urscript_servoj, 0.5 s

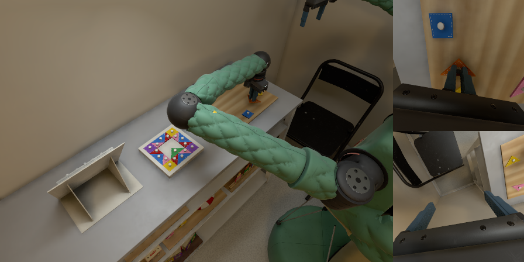R joints 120 55 -92 103 -68 108 -129, 698 -326 306, 0 0 -100, 0 100 0, 110. L joints 109 36 -104 118 102 -81 -11, 648 51 43, 0 0 -100, 100 0 0, 11. Torso joints 456. Camera 5 847 912, 54 -38 -75, -58 -81 -1
servoj([2.0928, 0.9679, -1.6010, 1.7978, -1.1875, 1.8836, -2.2555]) # right
rq_move(0) # right
servoj([1.9083, 0.6244, -1.8166, 2.0521, 1.7853, -1.4074, -0.1910]) # left
rq_move(230) # left
set_torso([0.456])

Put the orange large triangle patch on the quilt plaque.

servoj([2.0935, 0.9665, -1.6007, 1.7956, -1.1869, 1.8849, -2.2561]) # right
servoj([1.9513, 0.6421, -1.8047, 2.0477, 1.8354, -1.4315, -0.1542]) # left
rq_move(235) # left
set_torso([0.455])
